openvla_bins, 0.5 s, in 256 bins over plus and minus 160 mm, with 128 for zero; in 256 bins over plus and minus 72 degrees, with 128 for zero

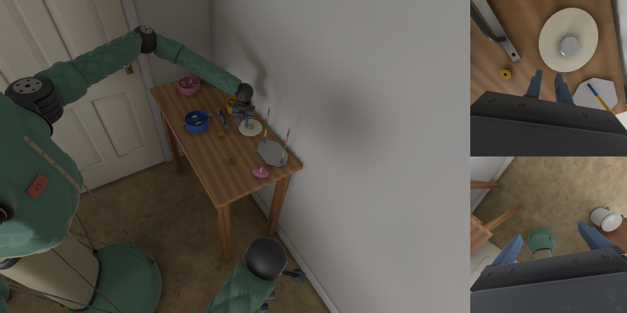R 60 345 755, -2 63 78, 6 78 -63, 110. L 40 -172 1491, -1 62 78, 96 22 -16, 26. Base. Camera 1129, 2 -63 -78

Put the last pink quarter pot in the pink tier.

128 128 128 128 128 128 255 154 207 65 128 126 127 60 128 128 128
